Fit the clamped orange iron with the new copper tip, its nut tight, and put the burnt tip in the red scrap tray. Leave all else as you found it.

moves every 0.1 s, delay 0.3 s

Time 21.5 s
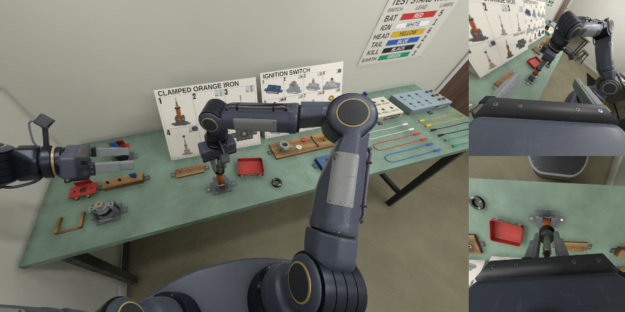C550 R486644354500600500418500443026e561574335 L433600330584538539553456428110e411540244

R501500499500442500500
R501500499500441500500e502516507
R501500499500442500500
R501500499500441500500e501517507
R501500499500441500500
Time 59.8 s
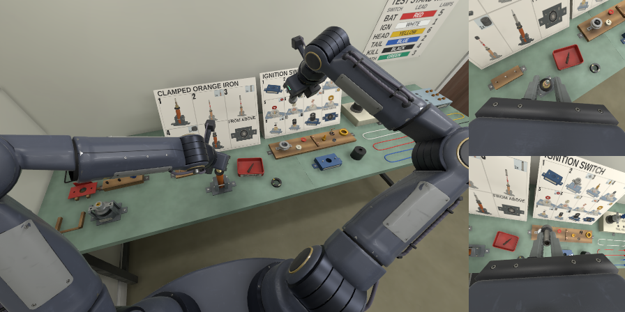C550 R549597393502584554588472539013e599571308 L486636355519582554594500466030e420547282

R452507471488487497500e478500522 L467479484
R452507470488487497500e475499522 L456491490
R453506471488488497500e473500523 L450499496
R453507470488487497500e470501524 L449502498
R454506470488488497500e468502523 L451504500
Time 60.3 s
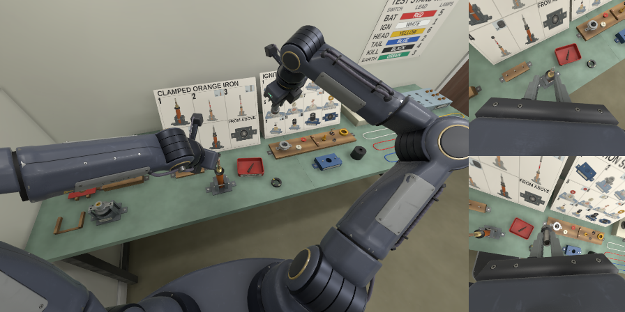C550 R528600381498592539577477560013e589570317 L475624347519582555594501466036e412542264

R453507469487487497500e465503523 L451504500
R454506470488487497500e462505523 L457503499
R455507471488487497500 L466502499500500500500
R458510472489488497500 L482501499
R460516473489489497500 L493500499
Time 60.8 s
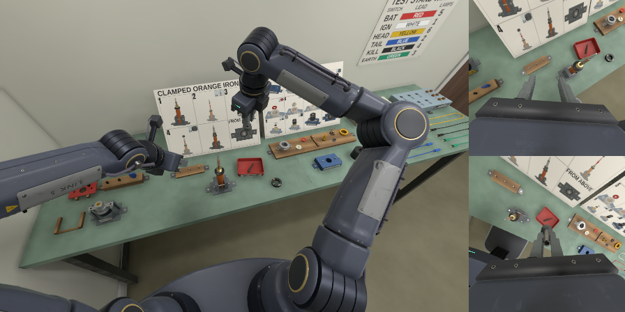C550 R505604366497599516560488579013e572571329 L450625347519582554594500466046e406543252

R474522482493493499500
R487528491e493516511
R497527497 L501499499
R500524499
R501519499
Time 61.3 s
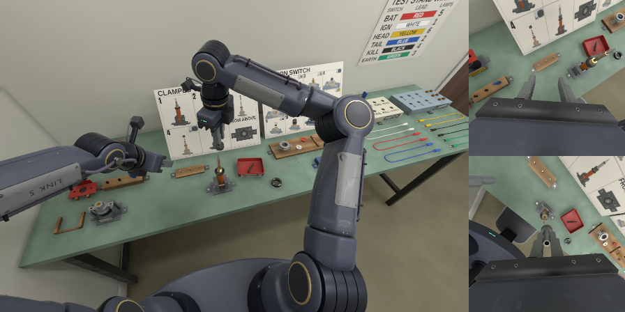C550 R486612354501600500544500590013e559576336 L443626347519582554594500466046e406543250

R501517499
R500514499
R500511499
R501506499
hold
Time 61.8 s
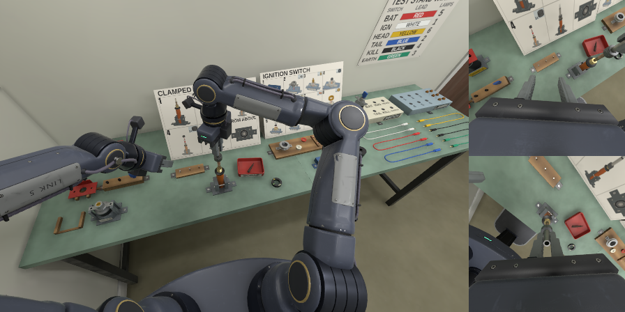C550 R486624354500600500544500590013e561580338 L443626347519582554594500466046e405543250

hold
hold
hold
L502499500
hold
hold
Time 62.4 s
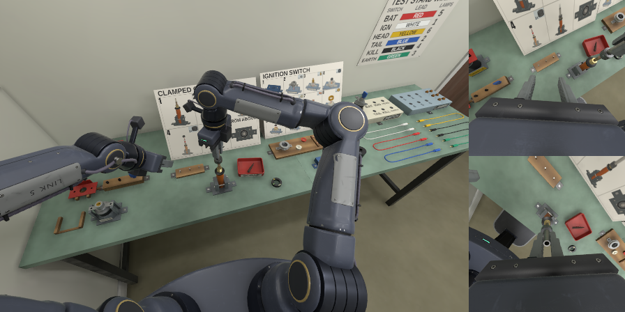C550 R486625354500600500544500590013e561581338 L443626347519582554594500466046e405543250

hold
R501502500
R501500500
R501501501
hold
R502502499
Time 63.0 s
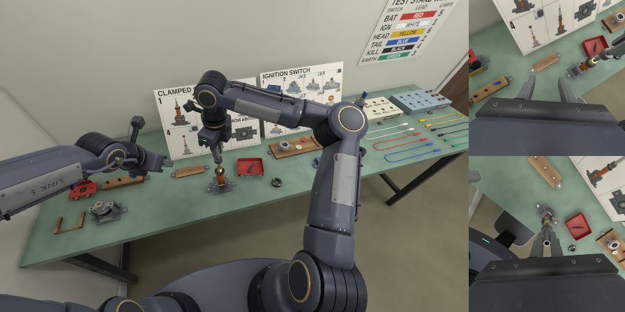C550 R486625354500600500544500590013e561581338 L444626347519582554594500466046e405543250

R502502497
R500502498
hold
R501502499
R503502500
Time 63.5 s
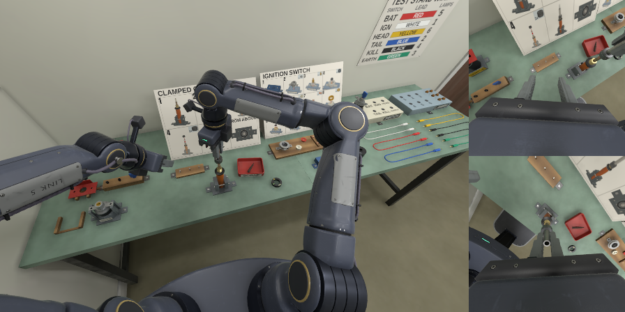C550 R486625354500600500545500590013e561580338 L444626347519582554594500466046e405543250

R503503499
R501503499
hold
hold
hold
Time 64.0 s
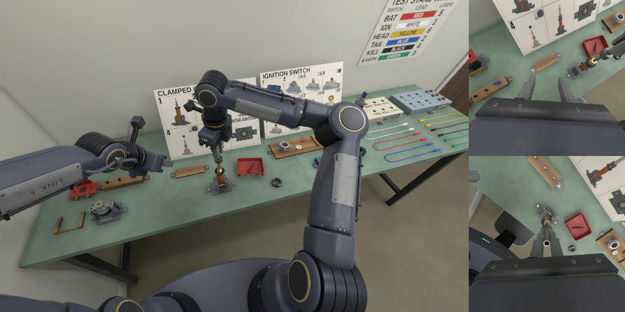C550 R486625354499600500544500590013e561581338 L444626347519582554594500466046e405543250

R501502499
R501500499
R500501500
Re498505503
R501502499
R503502497
R502502497
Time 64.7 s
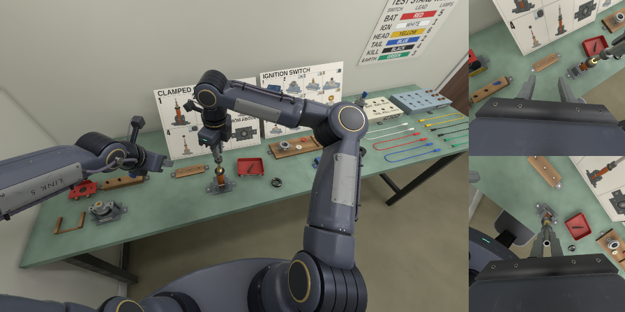C550 R486625354500600500544500590013e561581339 L444626347519582554594500466046e405543250

R500502498
R500499500
R502498502
R502500501
R500501499
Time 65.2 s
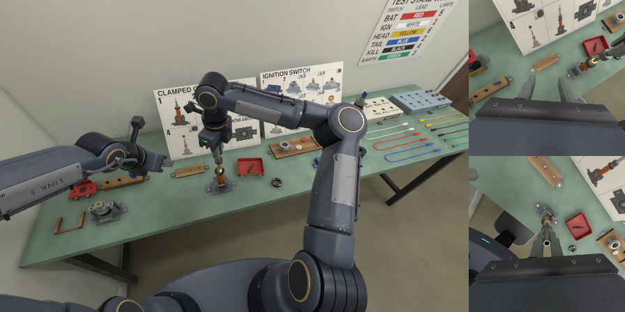C550 R486626354500600500544500590013e561582338 L444626347519582554594500466046e405543250

hold
hold
hold
R500506498
R500514498
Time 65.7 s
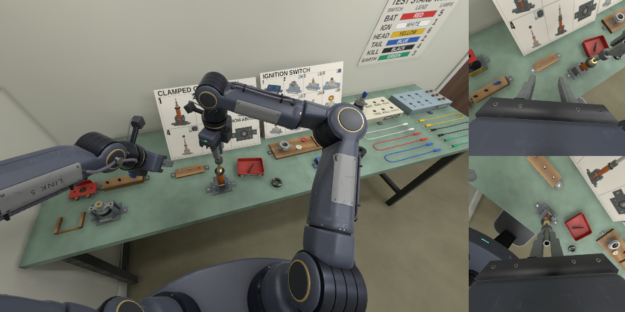C550 R486626354500600500544500590013e561582339 L444626347519582554594500466046e405543250

R501519499
R501519499
R501519499
R500517499500500500521
R500510499
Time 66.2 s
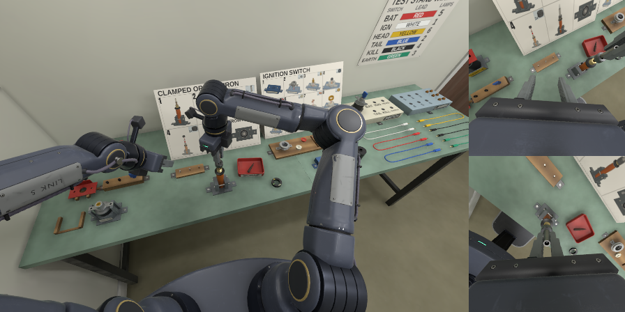C550 R486633354500600500544500590013e562584340 L444626347519582554594500466046e405543250

hold
hold
hold
R501499499
hold
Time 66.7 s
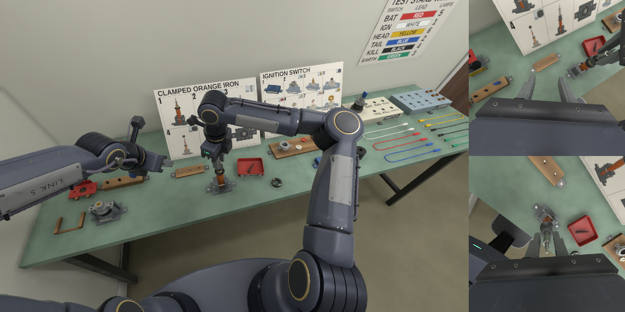C550 R486638354500600500544500590034e562586340 L444626347519582554594500466046e405543250

hold
hold
R500510499e500508503
R499519499500500500466e500513505
R500517499
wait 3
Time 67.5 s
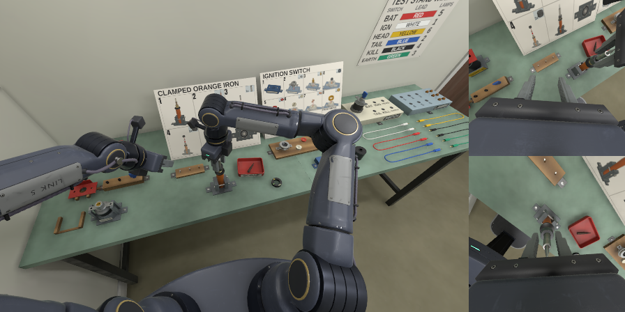C550 R486643354500600499544500590034e563590341 L444626347519582554594500466046e405543250

hold
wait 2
R500500499501523500500
R500501499501547500500e499489496
R500501499500558500500
R500501499500558500500e499489496
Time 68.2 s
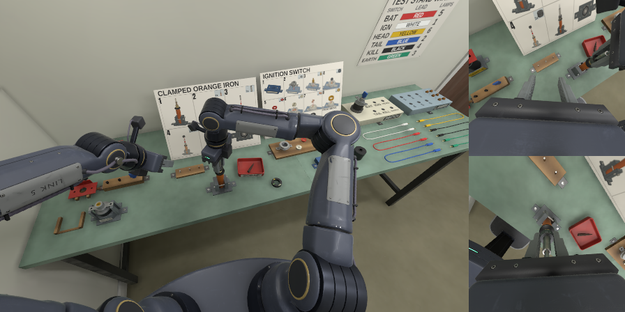C550 R486643354500600500554500584025e563589341 L444626347519582554594500466046e405543250

R500501499500559500500
R500501499500559500500e498488495
R500501499500558500500
R501501499500558500500e497488494
R500501499500559500500
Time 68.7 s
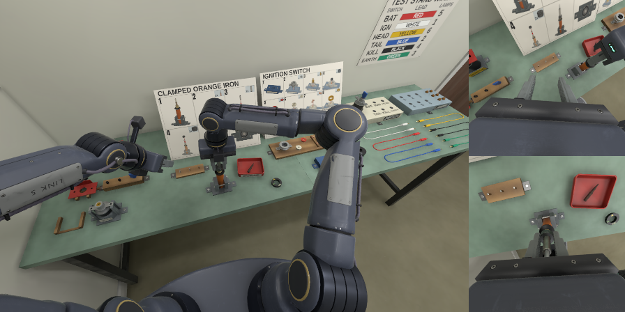C550 R486644354500600500600500496025e562582338 L444626347519582554594500466046e405543250

R500501499500558500500
R500501499500558500500e496486494
R500501499500558500500
R500501499500560500500e495488493
R500501499500559500500
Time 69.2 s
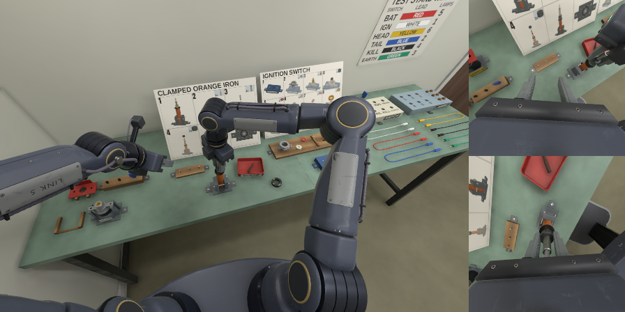C550 R486643354500600500548500412025e561574335 L443626347519582554594500466046e405543250

R500501499500558500500
R500501499500558500500e494487493
R500501499500559500500
R500501499500560500500
R500501499500559500500e493488491
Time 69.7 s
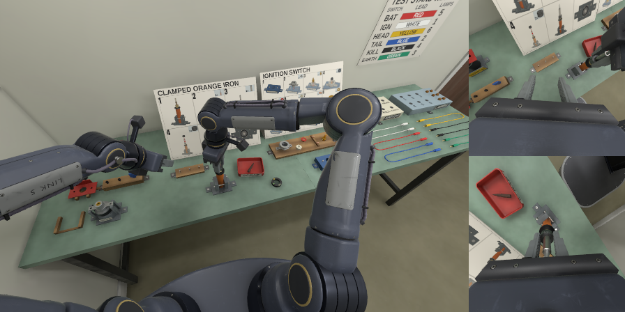C550 R486643354500600500448500414025e558566330 L443625347519582554594500466046e405543250

R500501499500559500500
R500501499500559500500
R500501499500558500500e492490492
R500501499500558500500
R500501499500558500500
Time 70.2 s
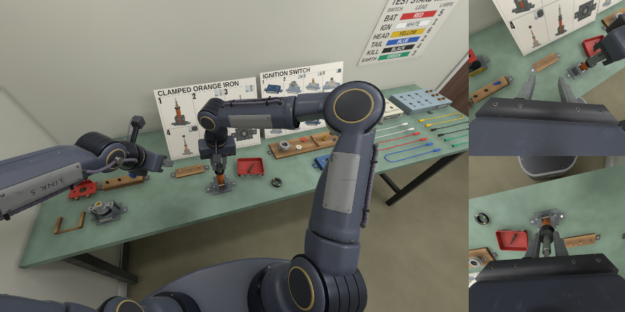C550 R486644354500600500400500503025e554559325 L444626347519582554594500466046e405543250

R500501499500558500500e491491492
R500501499500559500500
R500501499500559500500
R500501499500555500510e490492492
R500501499500535500509
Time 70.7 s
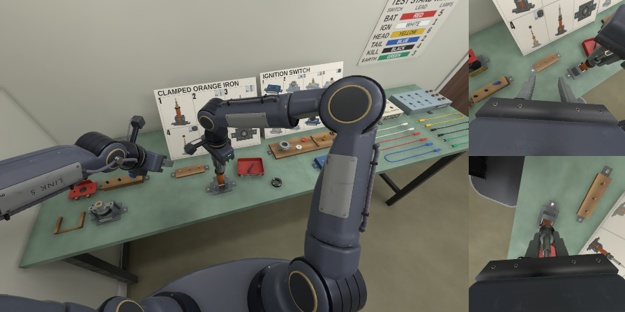C550 R486644354500600500452500588025e550554321 L444625347519582554594500466046e405543250

R500501499500515500500
hold
hold
R501499499
R501499499500495500500
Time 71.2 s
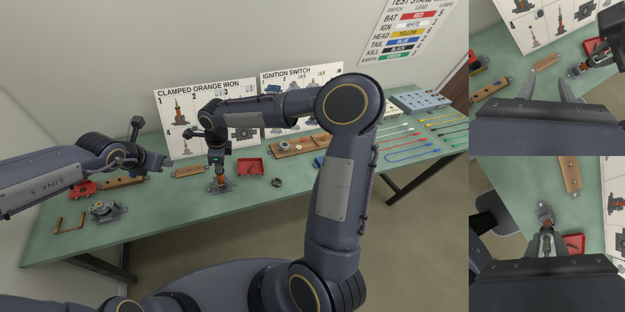C550 R486644354500600500504500600034e547552318 L444626347519582554594500466046e405543250

R501499499500476500500
R500499499500455500500e508508509
R500499499501444500500
R501500500500442500500
R501500499500442500500e509511511
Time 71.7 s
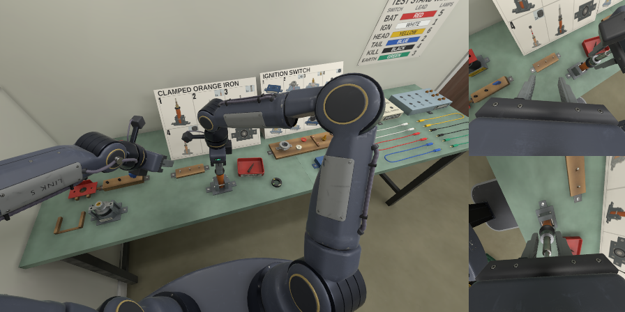C550 R486644354500600500472500596034e549553320 L444626347519582554594500466046e405543250

R500499499500440500500
R500499499500440500500
R500499499500441500500e509514511
R501500499500441500500
R501500499500442500500
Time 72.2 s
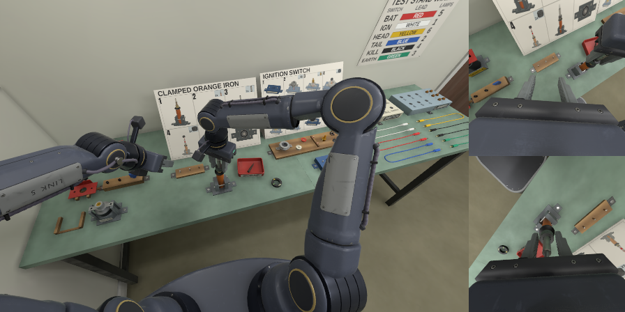C550 R486644354500600500403500524034e553558324 L444626347519582554594500466046e405543250

R501499499500442500500e507513510
R500499499500441500500
R500500500500442500500
R500500499500441500500e506516510
R501499499500442500500
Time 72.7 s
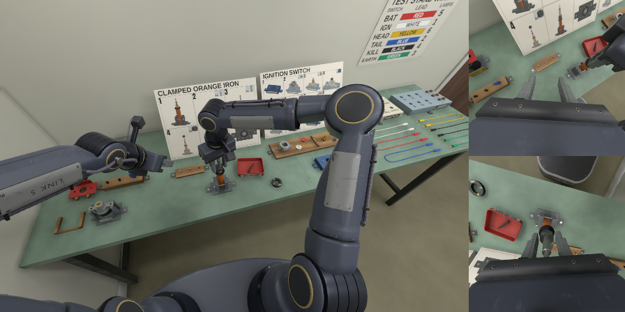C550 R486644354500600500430500428034e557565329 L444626347519582554594500466046e405543250

R501499499500442500500
R500499499500441500500e504516510
R500500499500440500500
R501500499500442500500e504517509
R501499499501442500500
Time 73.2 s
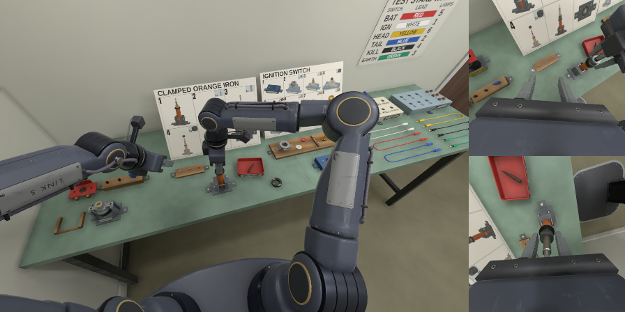C550 R486644354500600500528500404034e560573334 L444626347519582554594500466046e405543250

R500499499500442500500e503516508
R500499499500442500500
R500500499500440500500e502518508
R500500499500445500500
R501500499500464500500
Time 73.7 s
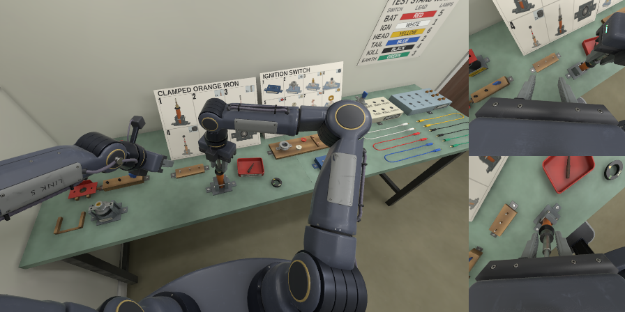C550 R486644354500600500597500475034e562581338 L444626347519582554594500466046e405543250

R501499500500486500500
hold
R500499499500500500466
hold
hold
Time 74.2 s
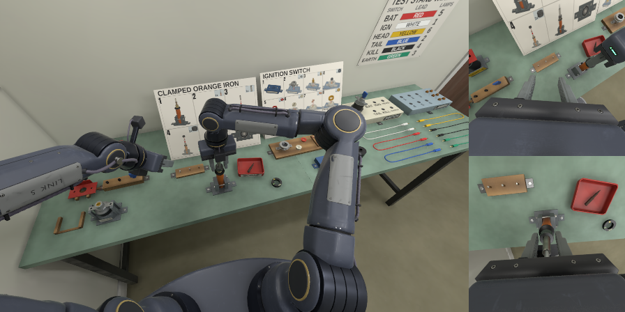C550 R486644354500600500596500527034e563584339 L444626347519582554594500466046e405543250

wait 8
R501499500
hold
hold
R501500500501523500500
R501500500501546500500e498490496
R501500500500558500500
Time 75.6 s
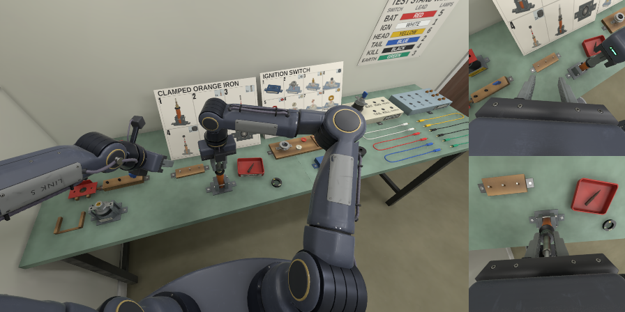C550 R486644354500600500596500527026e563584339 L444626347519582554594500466046e405543250

R501500500500559500500
R501500500501559500500e497486493
R501500500501559500500
R501500500500559500500
R501500499500558500500e496486493
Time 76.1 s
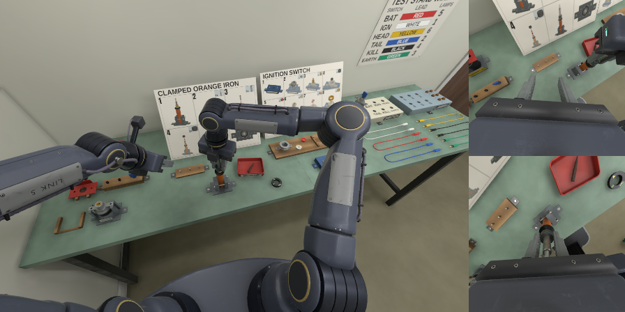C550 R486644354500600500585500447026e562577336 L444626347519582554594500466046e405543250

R501500499500559500500
R501500499500559500500
R501500499500559499500e494486492
R501500499500559499500
R501500499500560500500
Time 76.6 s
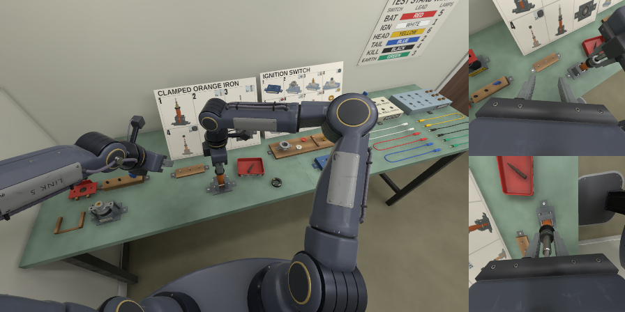C550 R486644354500600500497500400026e559569332 L444626347519582554594500466046e405543250

R501500499500558500500e494488492
R501500499500558500500
R501500499500559500500
R501500499500559500500e492489491
R501500499500558500500
